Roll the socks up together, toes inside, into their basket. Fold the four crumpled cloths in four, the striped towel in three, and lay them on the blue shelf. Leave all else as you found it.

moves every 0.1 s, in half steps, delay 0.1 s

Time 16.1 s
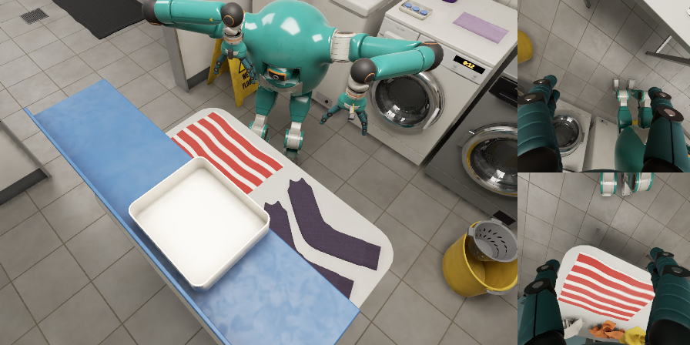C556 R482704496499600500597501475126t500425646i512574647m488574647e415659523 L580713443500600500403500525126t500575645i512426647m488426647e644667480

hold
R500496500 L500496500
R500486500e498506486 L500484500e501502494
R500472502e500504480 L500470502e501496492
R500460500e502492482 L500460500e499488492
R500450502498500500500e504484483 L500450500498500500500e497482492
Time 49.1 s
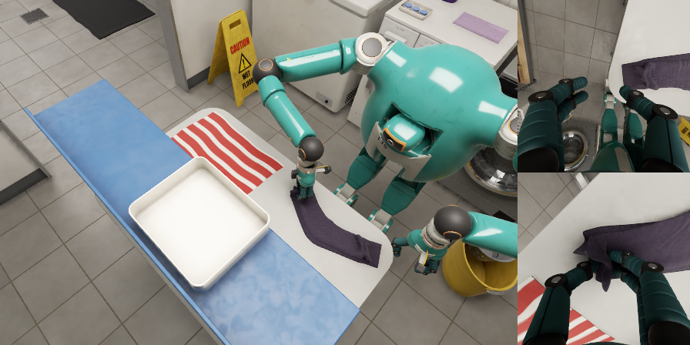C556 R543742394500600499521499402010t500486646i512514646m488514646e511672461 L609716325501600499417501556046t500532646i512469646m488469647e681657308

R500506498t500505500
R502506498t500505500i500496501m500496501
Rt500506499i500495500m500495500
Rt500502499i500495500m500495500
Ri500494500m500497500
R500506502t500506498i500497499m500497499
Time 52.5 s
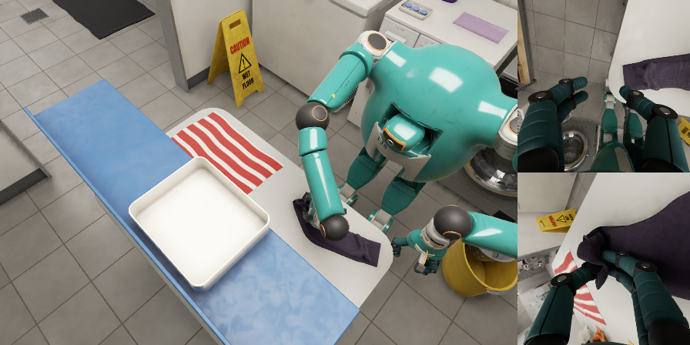C556 R546737379486572568515569429000t500493645i512506645m488507646e542665406 L609716325501600499417501556046t500532646i512469646m488469647e681657308

R503510488510498503500e544518475
R503506494508500501500e529512485
Re510504495
hold
R498500500
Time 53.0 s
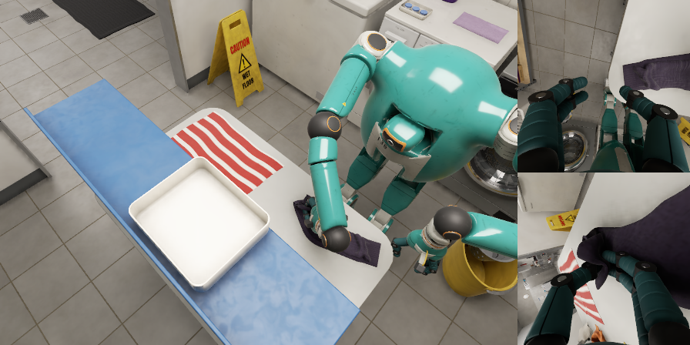C556 R547738376485566574514575436000t500493645i512506645m488507646e550669401 L609716325501600499417501556046t500532646i512469646m488469647e681657308

hold
R500500500t500525484i500483491m500481490
R500498502t500508494i500497497m500496496
R498496502t500490499i500511500m500510500e500486500
R498496504t500486500i500514501m500513500e500482498
R500494504t500484501i500515502m500514502e498484500
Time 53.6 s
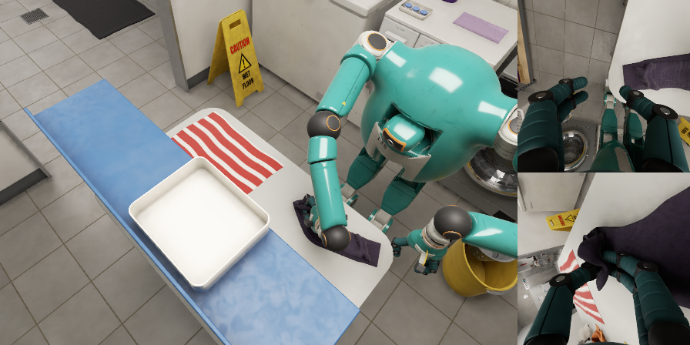C556 R546738377484566573514575436000t500492644i512508645m488508645e550668401 L609716325501600499417501556046t500532646i512469646m488469647e681657308

R500496504500500500500t500491501i500509501m500508501e496486500
R498494504t500497501i500503501m500503501e498484500
R498496504t500501500e498486500
R498496502e500490500
R500500502m500499500e500498500
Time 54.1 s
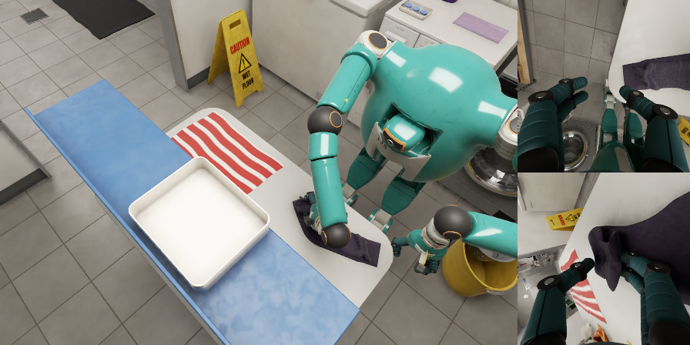C556 R546737378484566573514575435026t500478646i512521647m488521647e549663401 L609716325501600499417501556046t500532646i512469646m488469647e681657308

hold
hold
hold
R503490488
R506482477
